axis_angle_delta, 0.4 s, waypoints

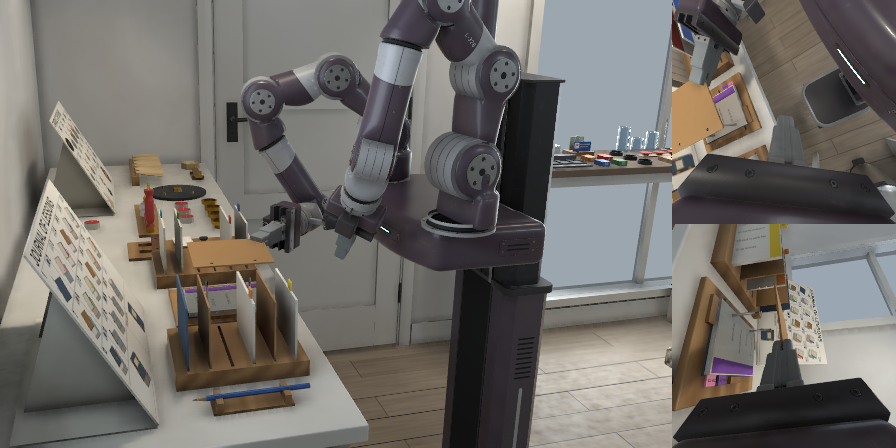R 364 -63 981, 72 69 -5, -1 8 100, 2. L 242 97 1006, 3 -52 -85, -77 54 -36, 0. Base. Camera 645 1284 1426, -30 -91 -28, -95 30 3

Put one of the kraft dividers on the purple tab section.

right position: 0.9 -0.8 -2.6; rotation: -0.75 0.63 -0.20 0.3; gripper: 0.0
left position: 0.0 0.0 0.0; rotation: -0.60 -0.78 -0.17 0.1; gripper: 0.0
base: 0.0 0.0 0.0
